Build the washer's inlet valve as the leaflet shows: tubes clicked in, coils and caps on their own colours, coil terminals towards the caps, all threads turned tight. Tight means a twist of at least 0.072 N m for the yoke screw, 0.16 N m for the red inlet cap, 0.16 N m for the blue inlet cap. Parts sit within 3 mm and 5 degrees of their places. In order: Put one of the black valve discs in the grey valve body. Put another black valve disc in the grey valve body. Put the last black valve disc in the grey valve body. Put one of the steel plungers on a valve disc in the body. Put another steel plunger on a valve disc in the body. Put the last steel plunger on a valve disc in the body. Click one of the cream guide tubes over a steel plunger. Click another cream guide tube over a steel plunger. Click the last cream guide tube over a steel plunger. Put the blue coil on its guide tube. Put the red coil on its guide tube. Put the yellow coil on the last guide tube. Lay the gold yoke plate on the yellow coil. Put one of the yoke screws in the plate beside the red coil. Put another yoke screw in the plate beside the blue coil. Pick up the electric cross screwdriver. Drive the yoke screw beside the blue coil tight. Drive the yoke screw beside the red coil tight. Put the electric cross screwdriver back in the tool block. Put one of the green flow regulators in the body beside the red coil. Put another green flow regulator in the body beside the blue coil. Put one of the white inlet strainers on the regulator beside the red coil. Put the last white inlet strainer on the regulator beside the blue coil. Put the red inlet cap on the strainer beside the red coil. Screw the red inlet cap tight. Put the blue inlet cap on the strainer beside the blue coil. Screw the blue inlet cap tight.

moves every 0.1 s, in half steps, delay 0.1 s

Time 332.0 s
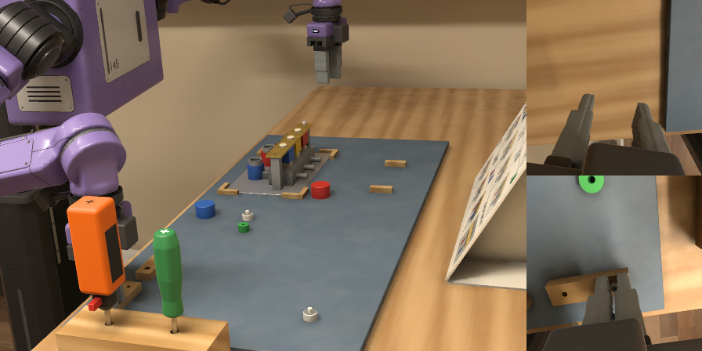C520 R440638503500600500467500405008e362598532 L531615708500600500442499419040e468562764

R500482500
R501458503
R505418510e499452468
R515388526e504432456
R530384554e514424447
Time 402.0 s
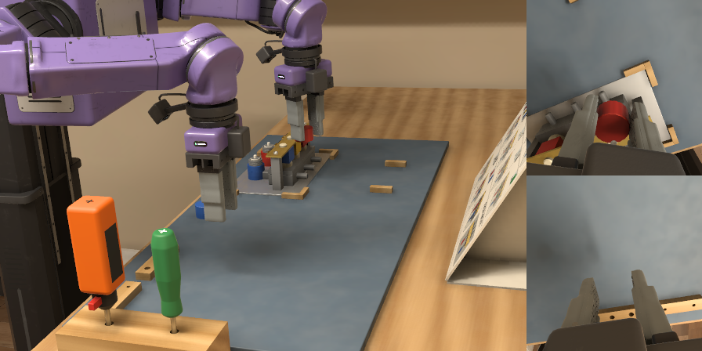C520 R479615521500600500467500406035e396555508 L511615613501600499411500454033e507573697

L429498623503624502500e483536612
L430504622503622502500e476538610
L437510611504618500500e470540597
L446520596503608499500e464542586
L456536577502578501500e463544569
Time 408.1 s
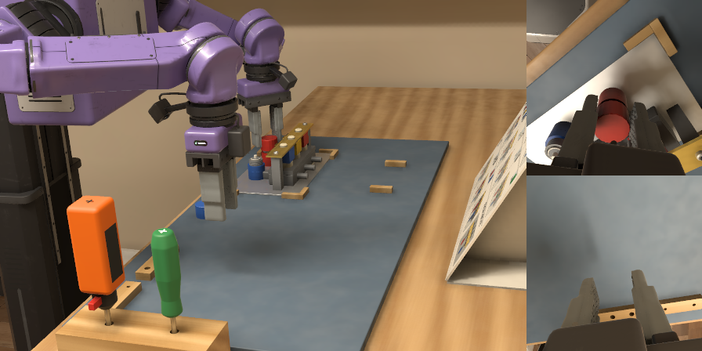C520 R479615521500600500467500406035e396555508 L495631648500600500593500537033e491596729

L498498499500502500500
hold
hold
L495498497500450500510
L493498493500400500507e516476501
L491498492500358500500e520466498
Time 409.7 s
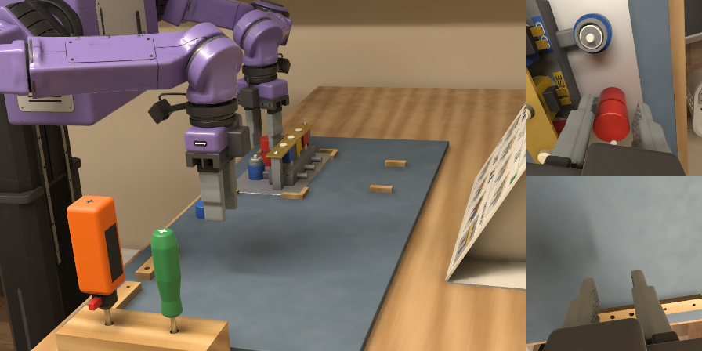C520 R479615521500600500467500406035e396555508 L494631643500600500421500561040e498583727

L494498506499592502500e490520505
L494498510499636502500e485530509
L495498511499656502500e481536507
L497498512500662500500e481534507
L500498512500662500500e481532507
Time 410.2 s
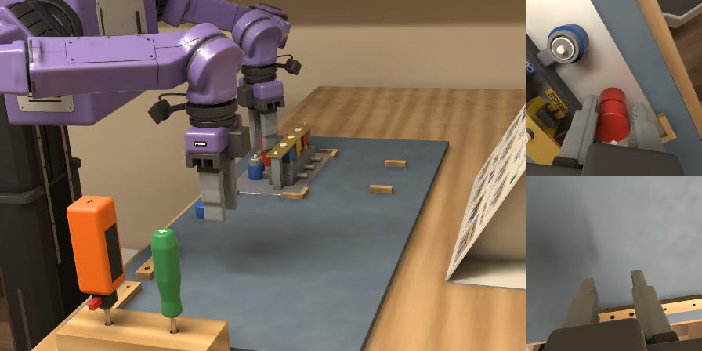C520 R478615521500600500467500406035e396555508 L493631645500600500470500596033e496588728

L502498511500662500500e481532507
L505498510500662500500e481532504
L508498510500662500500e480534502
L507498507500654500500e481532500
L507498504500614500500e487524499
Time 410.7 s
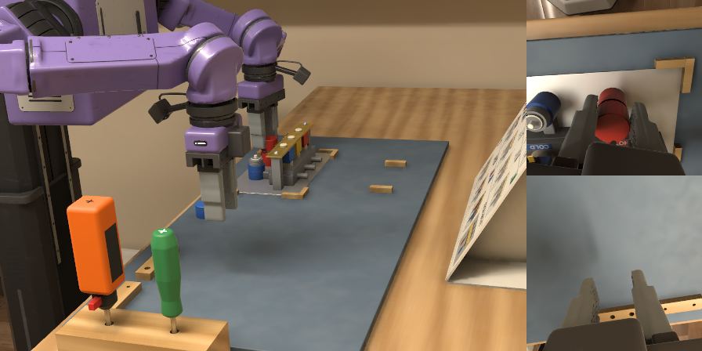C520 R479615521500600500467500406035e396555508 L494631647500600500573500569033e492594729

L503498502500558500510
L498498496500476500507
L493498496500408500500e513478501
L493500493500362500500e517470499
L493500493500344500500e518468497
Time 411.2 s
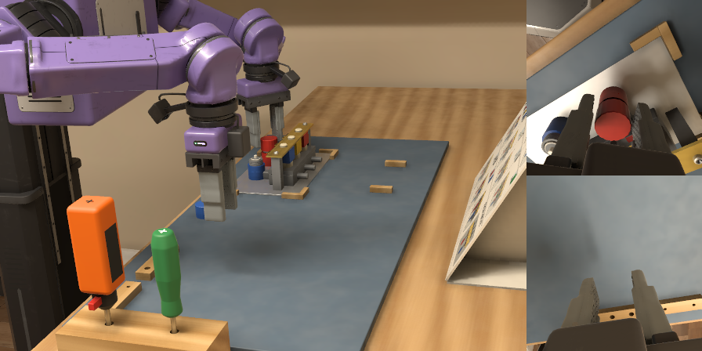C520 R478615521500600500467500406035e396555508 L494630647500600500579500561040e493593729

L495500490500340500500e519466496
L496500488500338500500e520466494
L499500487500338500500e519468493
L501500487500338500500e519468493
L505500489500338500500e518468490
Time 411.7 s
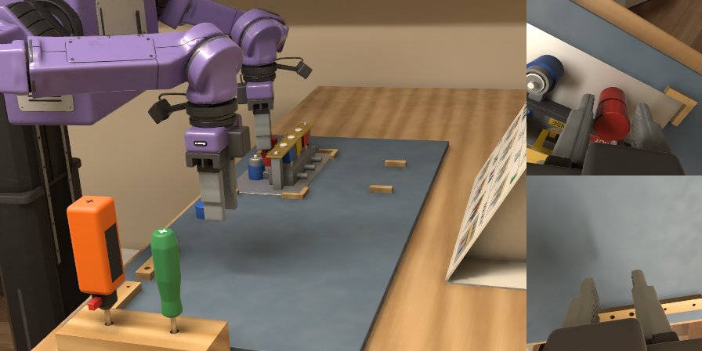C520 R478615521500600500467500406035e396555508 L493631645500600500481500598040e497587728

L506500490500346500500e516470494
L506500494500386500500
L502498497500444500460
L499498502500524500500
L494498506500592500500e491520506
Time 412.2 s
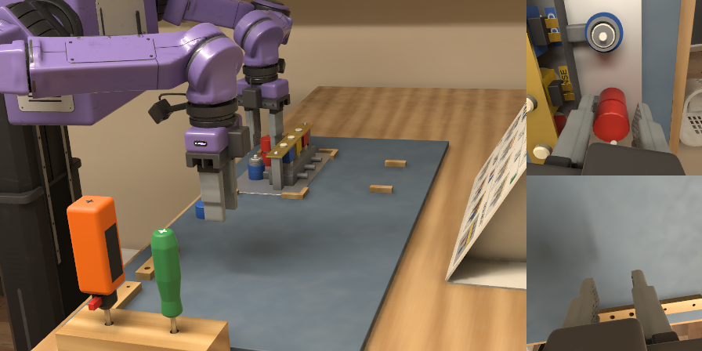C520 R479615521500600500467500406035e396555508 L494631643500600501416500554033e499583727

L494498510500638500500e486530508
L495498511500656500500e482536510
L497498512499662502500e480534509
L500498512499662502500e480532509
L502498511500662500500e481532507
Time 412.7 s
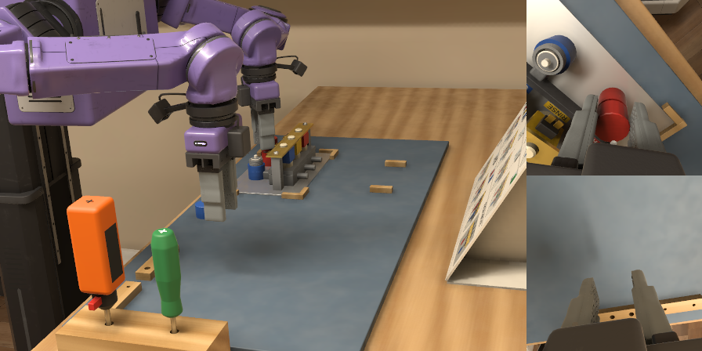C520 R479615521500600500467500406035e396555508 L493631645500600500492500600033e495589728

L505498510500662500500e481532504
L508498510500662500500e479534503
L508498505500654500500e481534500
L507498504500614500500
hold
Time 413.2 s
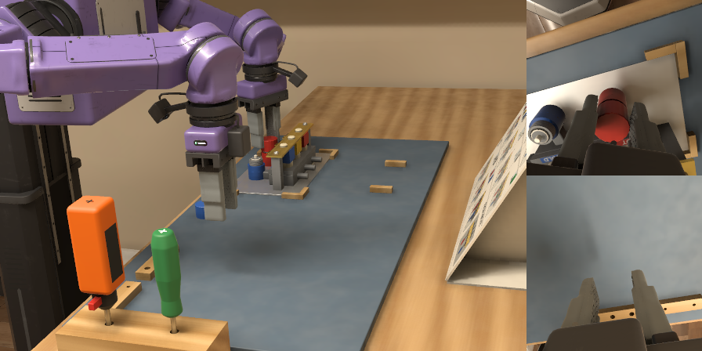C520 R479615521500600500467500406035e396555508 L494631647500600500585500552033e491595729

L501498498500526500500
hold
hold
hold
L496498495500450500510
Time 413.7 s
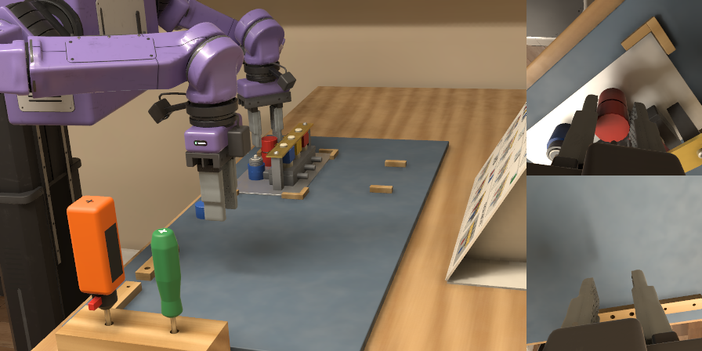C520 R479615521500600500467500406035e396555508 L495631648500600500594500535033e491596729

L493498493500400500507e513478501
L491498492500356500500e519468500
L492500490500342500500e519468500
L495500490500338500500e520466498
L498500489500338500500e519466496
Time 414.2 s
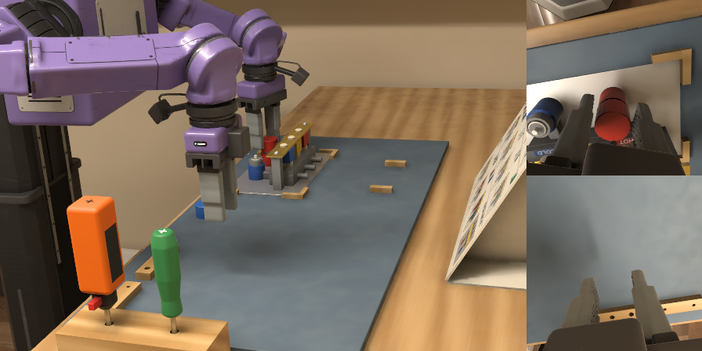C520 R478615521500600500467500406035e396555508 L493631646500600501546499589040e494590728

L500500488500338500500e518468495
L502500489500338500500e518468495
L505500489500338500500e518468495
L506498490500346500500e516470494
L504498493500386500500
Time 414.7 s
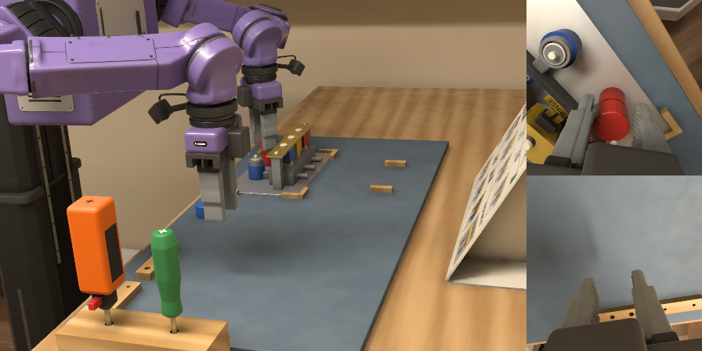C520 R478615521500600500467500406035e396555508 L494631644500600500441500580040e498584727

L502498497500444500460
L496500502500524500500e496506502
L494500506500592500500
L494500510500636500500e486528508
L495500511500656500500e483532508
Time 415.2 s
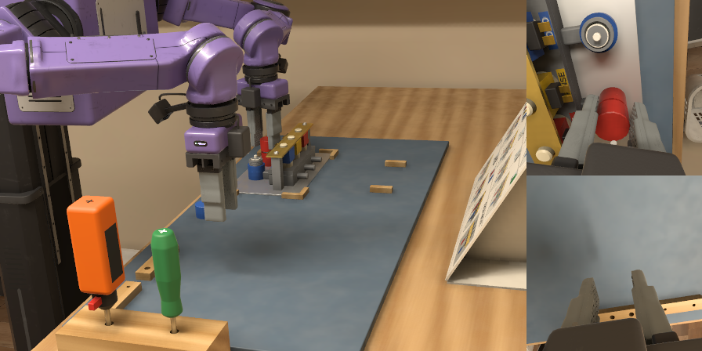C520 R479615521500600500467500406035e396555508 L494630644500600500433500574033e498584727

L497500512500660500500e481536507
L500500512500662500500e481534507
L502500511500662500500e481534507
L505498510500664500500e480534506
L508498510500664500500e479534503
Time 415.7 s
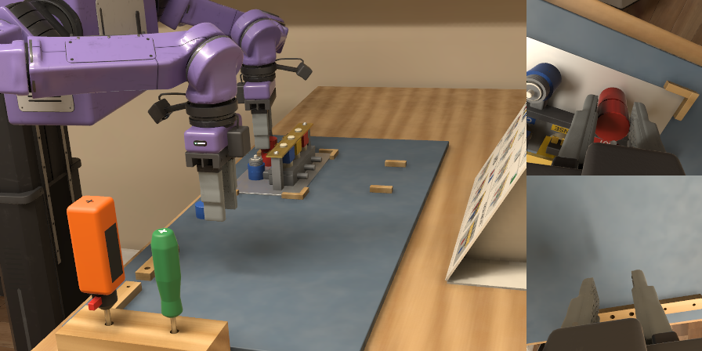C520 R478615521500600500467500406035e396555508 L493631646500600500536500593033e494591729

L510498506500656500500e481534500
L507498504500614500500e487524499
L504498500500556500510e494512498
L498498496500474500507
L494498494499408502500e512478500
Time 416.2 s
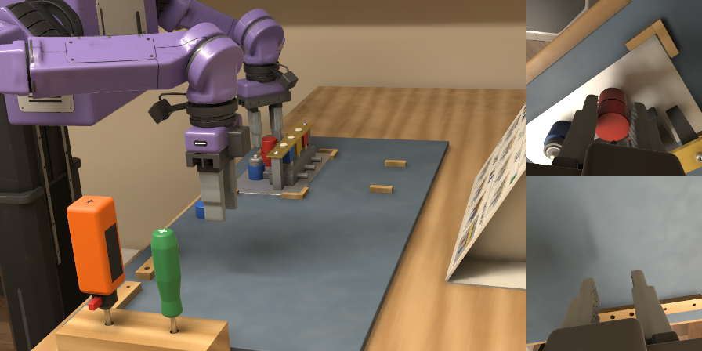C520 R479615521500600500467500406035e396555508 L495631647501600500592499539033e491596729

L491500492500364500500e517470499
L493500493500344500500e517470499
L495500490500338500500e520466494
L498500489500338500500e520466494
L499500487500338500500e520466494
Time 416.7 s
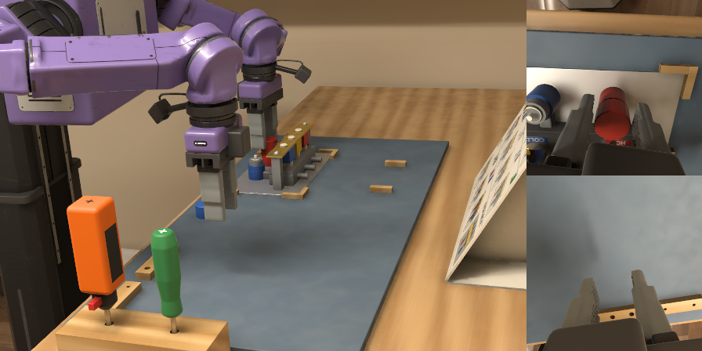C520 R478615521500600500467500406035e396555508 L493631646500600500525500597040e495589728

L500500488500338500500e519468493
L505500489500338500500e518468495
L506500490500346500500e515470495
L506498494500386500500e510478495
L502498497500444500460
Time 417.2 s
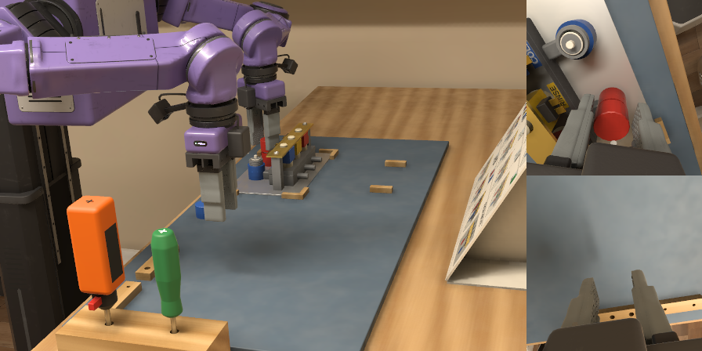C520 R479615521500600500467500406035e396555508 L494631643500600500425500567040e499583727

L499500502500524500500
L494500506500592500500e491518506
L494500510500636500500e486528508
L495500511500656500500e483534508
L497500512499662502500e480534509
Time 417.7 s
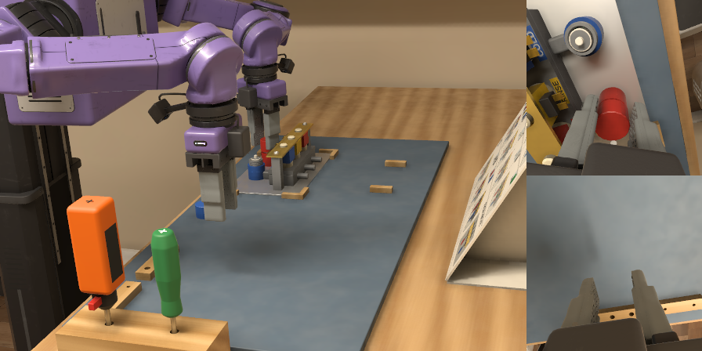C520 R478615521500600500467500406035e396555508 L493630644500600500450500587033e497586727

L500500512499662502500e480532509
L502500511499662502500e480532506
L505500510500662500500e481534504
L508498510500664500500e480536502
L510498506500656500500e481534500
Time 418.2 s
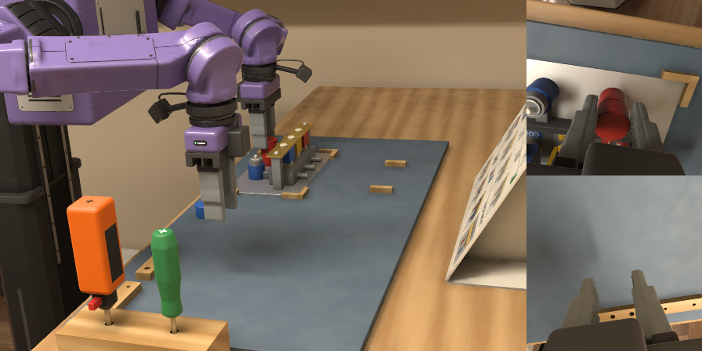C520 R478615521500600500467500406035e396555508 L493631647500600500556500583033e493592729

L508498503500614500500
L504498500500564500500
hold
hold
hold
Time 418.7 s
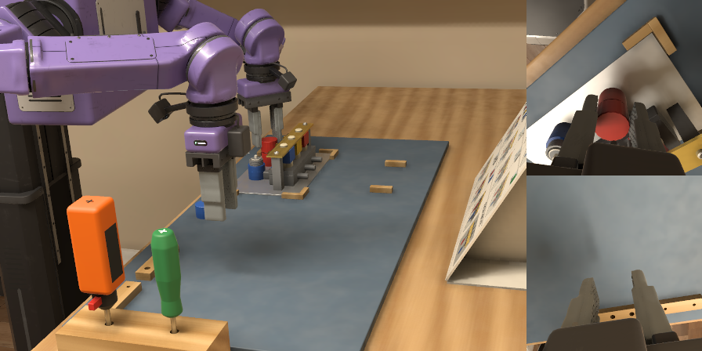C520 R479615521500600500467500406035e396555508 L495631647500600501593500536033e491595729

hold
L496498495500450500510
L493498493500400500507e513478501
L491500492500358500500e518470502
L491500492498342499500e516472501
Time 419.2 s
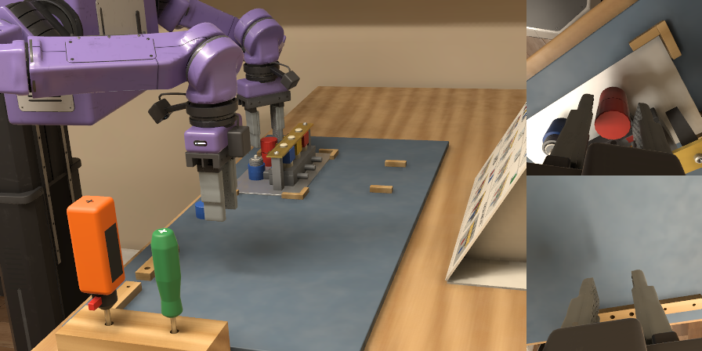C520 R478615521500600500467500406035e396555508 L494630647500600501579500561040e493593728

L495500490498338499500e518468497
L496500488500338500500e519468496
L499500487500338500500e520466494
L501500487500338500500e519468493
L505498489500338500500e517468492
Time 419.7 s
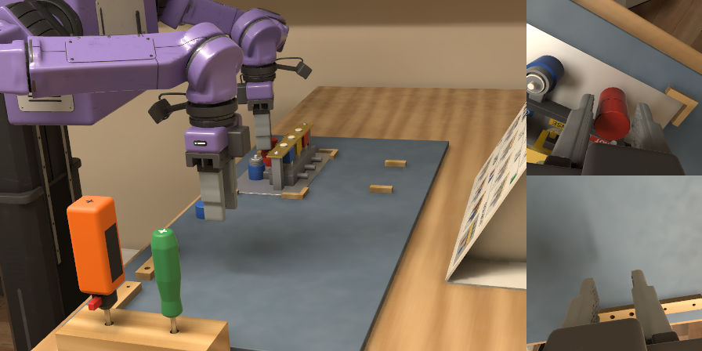C520 R478615521500600500467500406035e396555508 L493631645500600500481500598040e497586727

L508498491500346500500e515470495
L506500494500386500500
L504500498500444500460
L499500502500524500500e497506501
L494500506499592502500
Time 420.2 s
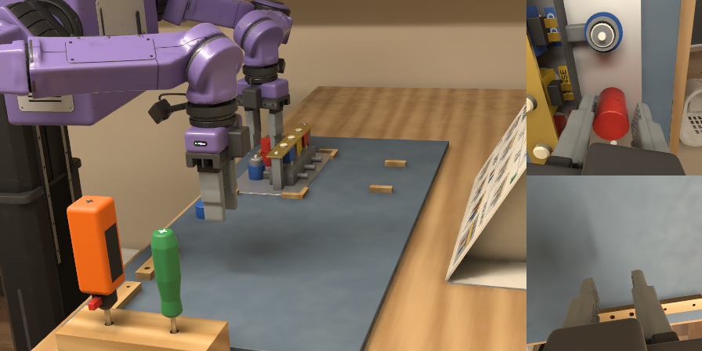C520 R479615521500600500467500406035e396555508 L494631643500600500416500554033e499582726

L494498510500636500500e486528508
L495498511500656500500e483532508
L497498512500662500500e482534510
L500498512500662500500e481532507
L502498511500662500500e481532507
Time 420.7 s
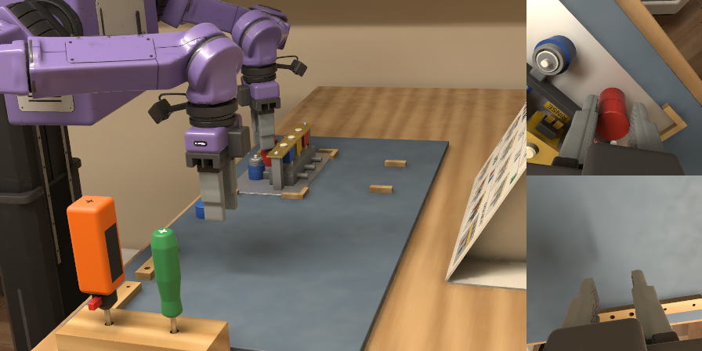C520 R479615521500600500467500406035e396555508 L493631645500600500492500600033e496588728

L505498510500662500500e480534506
L506498509500664500500e480534502
L508498505500656500500e481534500
L508498503500614500500
L503498499500556500510
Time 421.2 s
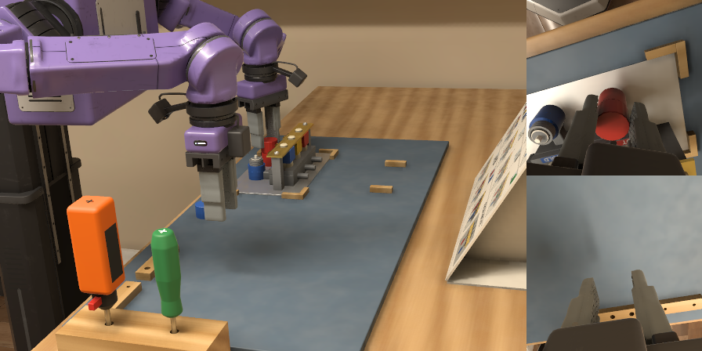C520 R479615521500600500467500406035e396555508 L494631647500600500585500552033e492595729

L498498496500476500507
L493498493500408500500e513478501
L493500493500364500500e516472501
L493500493499344502500e517470499
L495500490500338500500e519468496
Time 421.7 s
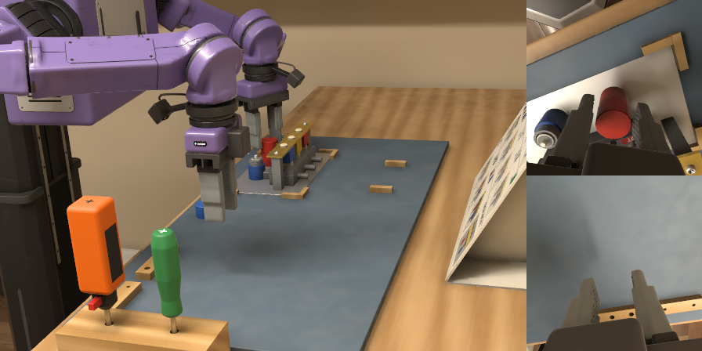C520 R479615521500600500467500406035e396555508 L494630646500600500564499577040e494592728

L496500488500338500500e520466494
L499500487500338500500e520466491
L501500487500338500500e519468493
L505498489500338500500e518468495
L508498491500346500500e515470495
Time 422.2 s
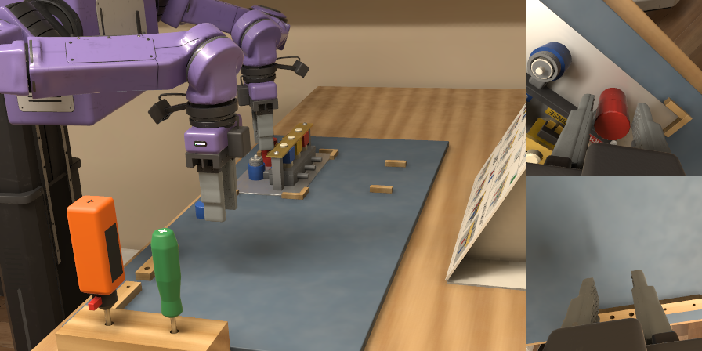C520 R478615521500600500467500406035e396555508 L493631644500600500460500592040e498585727

L506498494500386500500
L504500498500444500460
L499500502500524500500e497506501
L494500506500592500500
L492500509500636500500e486530508
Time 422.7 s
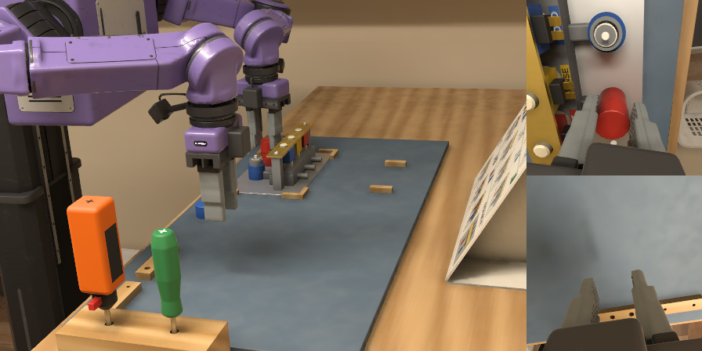C520 R479615521500600500467500406035e396555508 L494630643500600500421500561033e498583727

L494500510500656500500e484532506
L497500512500662500500e480536509
L500500512500662500500e480534509
L502500511500662500500e480534509
L505500510500662500500e481534504
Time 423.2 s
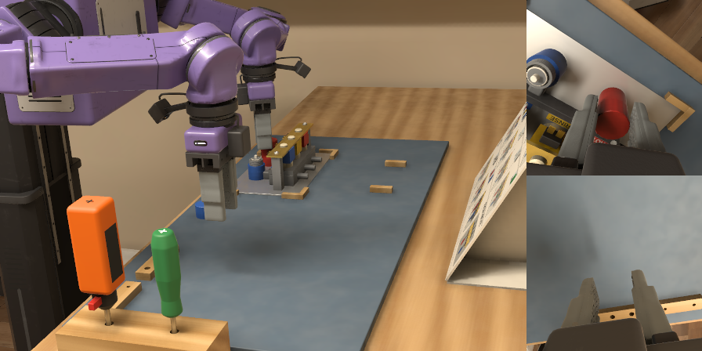C520 R478615521500600500467500406035e396555508 L493631646500600500515500599033e495590728

L508500510500664500500e480534502
L510498506500656500500e481534500
L508498503500614500500
hold
L501498498500524500500
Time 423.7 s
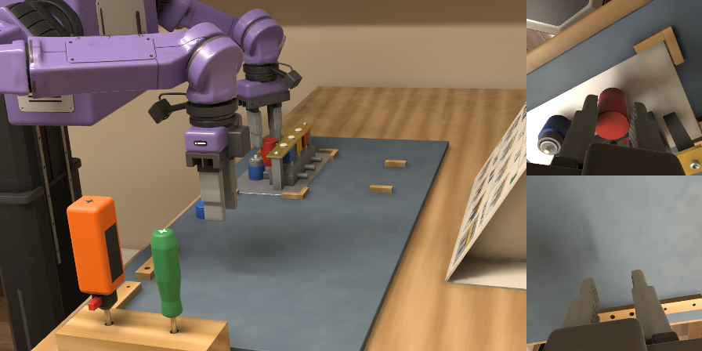C520 R479615521500600500467500406035e396555508 L495631647500600500591500541033e492595729

hold
hold
hold
L496498495500450500510
L493498493499400502507e512478500
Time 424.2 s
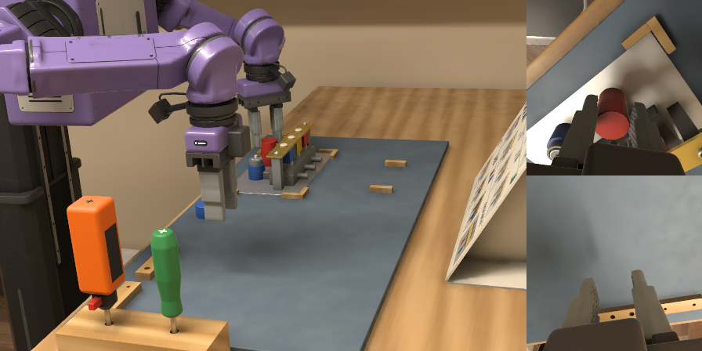C520 R479615521500600500467500406035e396555508 L495631647500600500592500539043e492595729

L492500490500356500500e517470499
L492500490500342500500e517470499
L495500490500338500500e519468496
L498498489500338500500e520466494
L500500488500338500500e519468493
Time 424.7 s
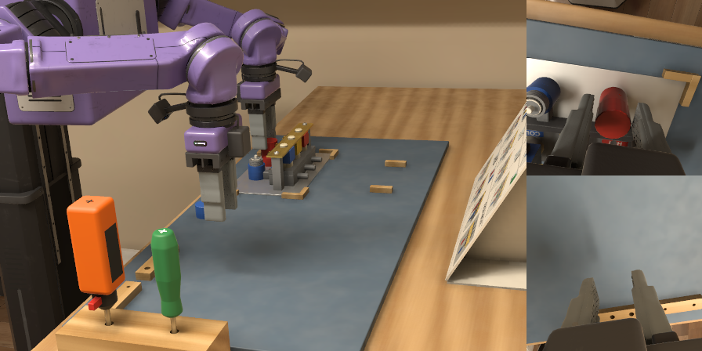C520 R478615521500600500467500406035e396555508 L493630645500600500514500599040e495589728

L503500488500338500500e519466493
L505500489500338500500e517468492
L506500490500346500500e515470495
L504498493500388500500
L502498497500444500460
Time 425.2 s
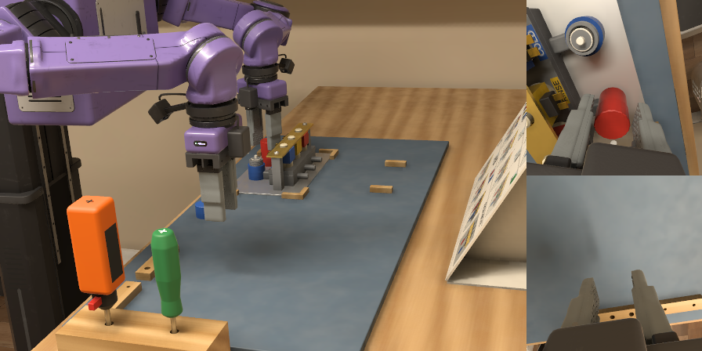C520 R479615521500600500467500406035e396555508 L494631643500600500421500561040e499583726

L499500502500524500500
L496500507500592500500e491520506
L494500510500636500500e486530508
L495500511500656500500e482536510
L497500512500660500500e482534510
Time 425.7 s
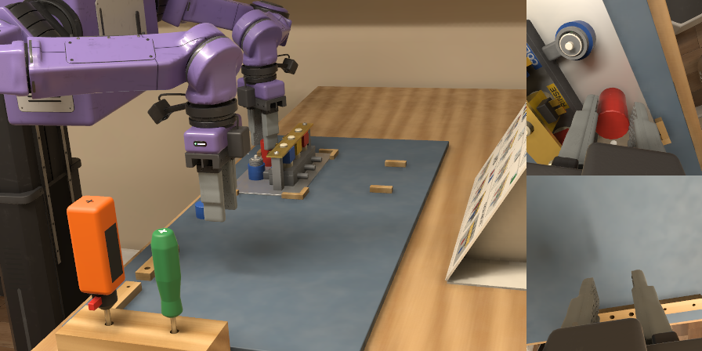C520 R478615521500600500467500406035e396555508 L493630644500600500460500592032e497586727

L500500512500660500500e482532510
L502500511500652500500e482530505
L505500508500640500500e483528504
L506500506500628500500e485526502
L507500504500618500500e486526500
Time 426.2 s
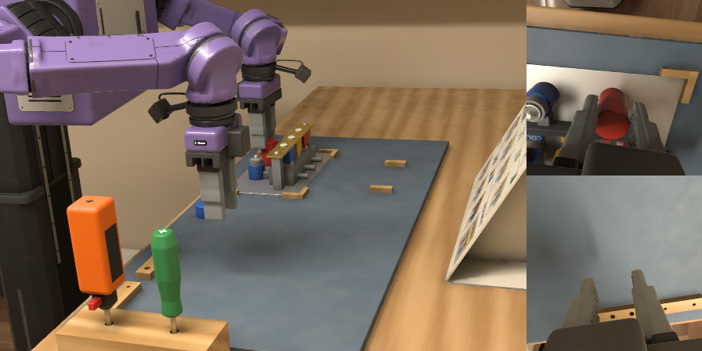C520 R478615521500600500467500406035e396555508 L493630647500600500556500583033e494591729

L511500502500610500500e487524499
L513500499500598500500e489522495
L511500493498570499500
L507500493
hold
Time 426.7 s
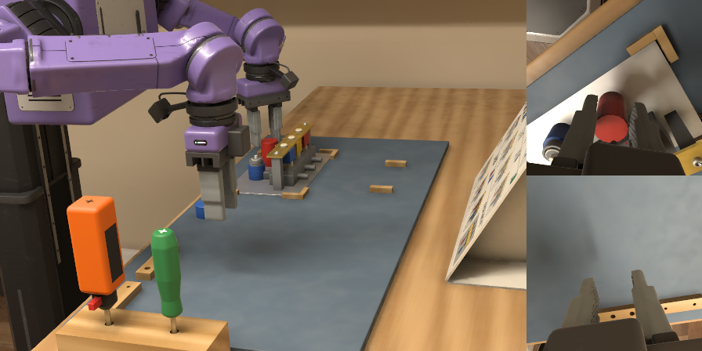C520 R478615522500600500467500406035e396555508 L494630648500600501592500539033e492595729

hold
hold
hold
L502500497500500500500
hold
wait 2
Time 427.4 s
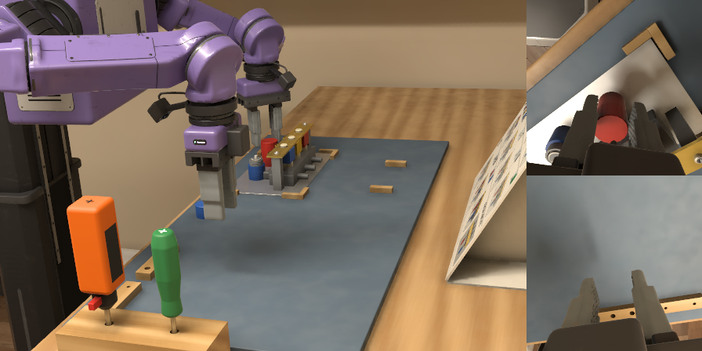C520 R478615521500600500467500406035e396555508 L494630648500600501593500537032e492594729

L501500498500500500500
hold
hold
hold
L500500500
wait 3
L500500500500500500512
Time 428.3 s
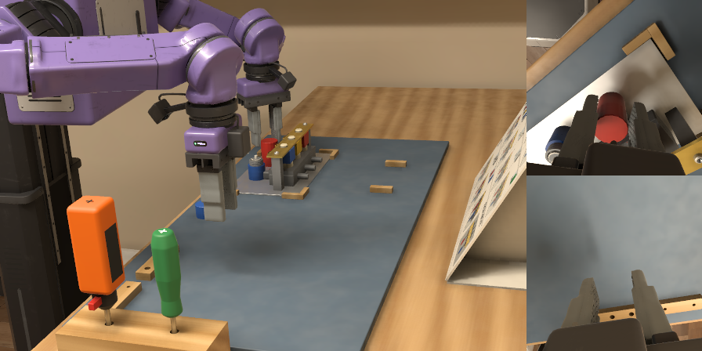C520 R478615521500600500467500406035e396555508 L494630648500600501593500537032e492594729

hold
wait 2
L500498500
L500482496498502499500
L502462489497504498500
L499440483
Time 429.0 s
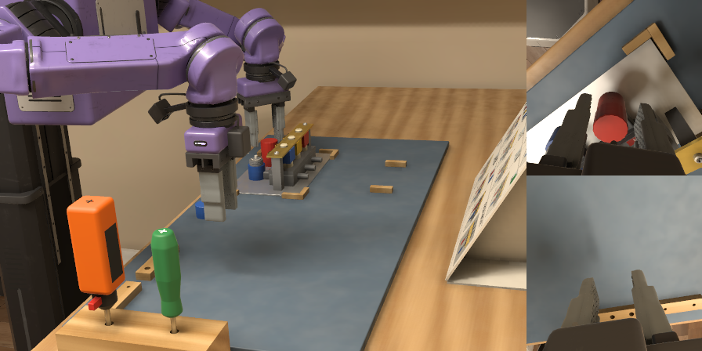C520 R479615521500600500467500406035e396555508 L494629648500600501593500537044e493593729

L493426477497500501500
L486434470499480502500e540448466
L483450463500456500510e537452460
L479470458502424501500e535456456
L478480456500400500500e532452456
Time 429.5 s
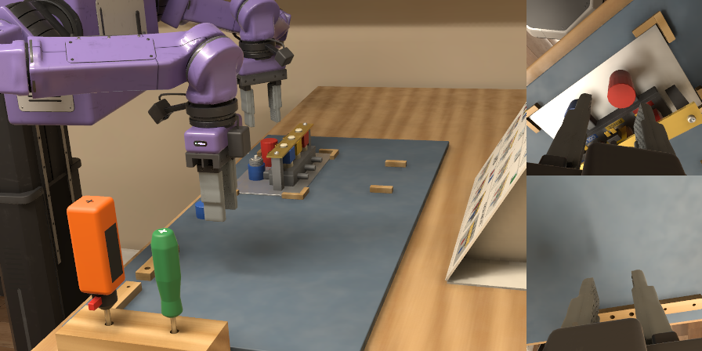C520 R478615521500600500467500406035e396555508 L492617643500600500588500548054e500583723

L477488450500382500500e532450454
L475490446500374500500e529452447
L472494440500372500500
L470496436500372500500
L467498432498372499500e520450430
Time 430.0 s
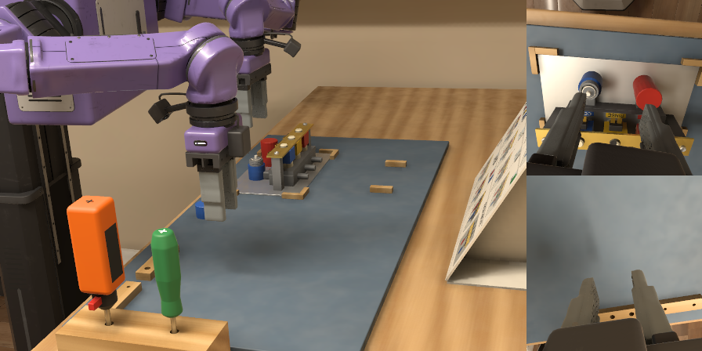C520 R479615521500600500467500406035e396555508 L487615632500600501527499596054e506573711

L467500432498372499500e516452430
L466500431498372499500e513452428
L467500432498372499500e508448424
L467500432500372500500e505444425
L467498432499372502500e498446428
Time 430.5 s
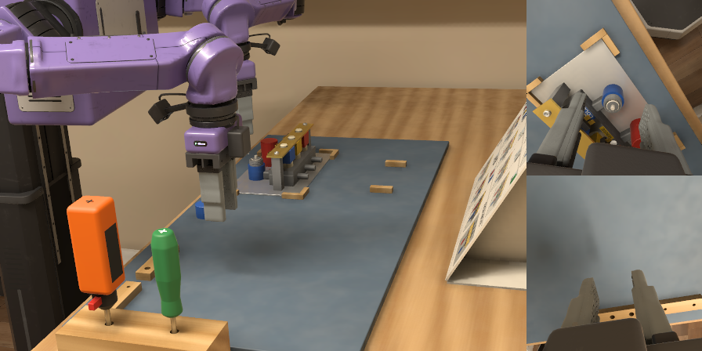C520 R478615521500600500467500406035e396555508 L481615619501600501442500582054e508563696

L466500431497372501500e494446427
L466498431498372499500e486446420
L466498431498372499500e483446423
L466500431500372500500e477444424
L469502433499372502500e474448429
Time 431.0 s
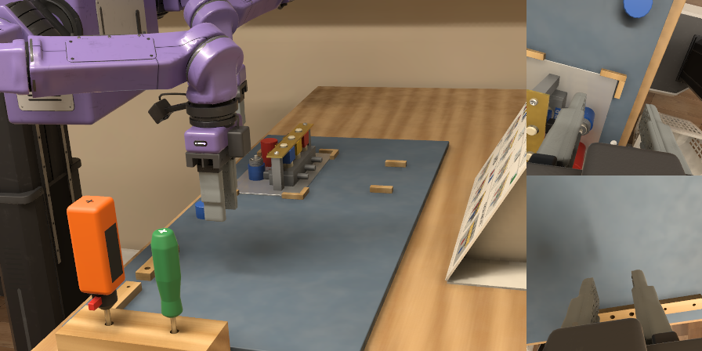C520 R478615521500600500467500406035e396555508 L474615605501600501400500507054e505551681

L470504436497372501500e470452431
L472506440498372499500e467452436
L473512445498372499500e465456440
L476518452498380499500e464462444
L478524456497390501500e467474451
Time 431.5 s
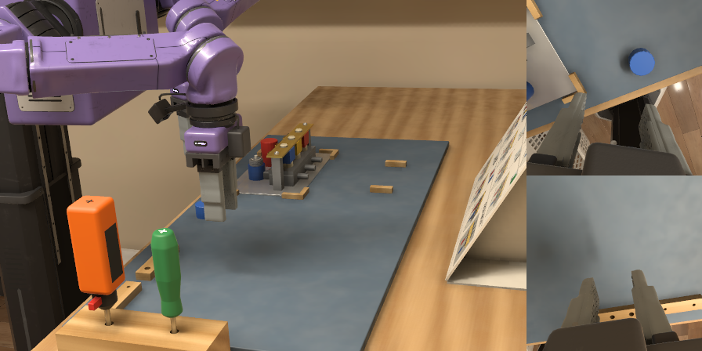C520 R479615521500600500467500406035e396555508 L468617593500600501431501428054e498542667

L481542459499422502500e473498452
L483560463499456502500e479522454
L487564473e487536461
L492556483
L497534493
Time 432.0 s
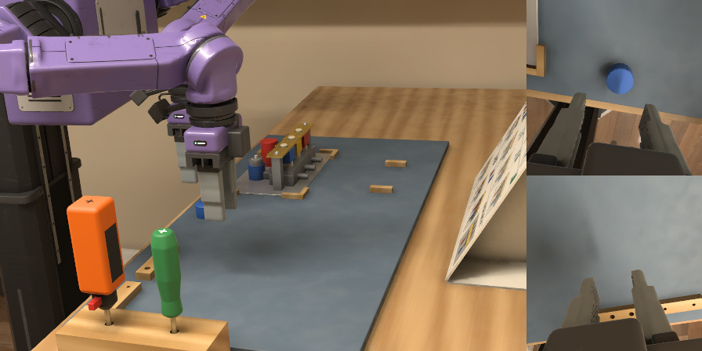C520 R479615521500600500467500406035e396555508 L464626585500600501468501405054e494544659

L498518499
hold
hold
hold
L511510498
